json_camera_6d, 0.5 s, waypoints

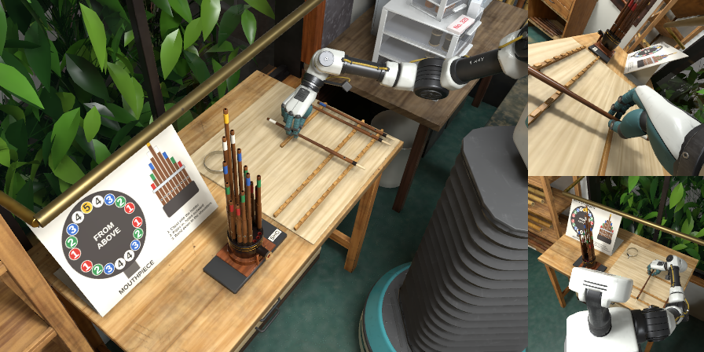R 97 -135 1529, -14 76 64, -60 45 -67, 4, tips 15 38 124, 24 56 125, 6 57 125, -9 40 58, -21 41 52. Base. Camera 1136, 0 -65 -76
{"arm": {"position": [0.097, -0.135, 1.529], "rotation": [0.789, 0.475, -0.390, -0.598, 0.447, -0.665], "gripper": 0.004, "thumb": [0.015, 0.038, 0.124], "index": [0.024, 0.056, 0.125], "middle": [0.006, 0.057, 0.125], "ring": [-0.009, 0.040, 0.058], "little": [-0.021, 0.041, 0.052]}, "base": [0.000, 0.000, 0.000]}

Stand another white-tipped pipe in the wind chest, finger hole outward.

{"arm": {"position": [0.063, -0.191, 1.473], "rotation": [0.657, 0.704, -0.271, -0.706, 0.448, -0.548], "gripper": 0.000, "thumb": [0.016, 0.052, 0.120], "index": [0.022, 0.048, 0.122], "middle": [0.006, 0.050, 0.122], "ring": [-0.010, 0.042, 0.056], "little": [-0.021, 0.041, 0.052]}, "base": [0.000, 0.000, 0.000]}
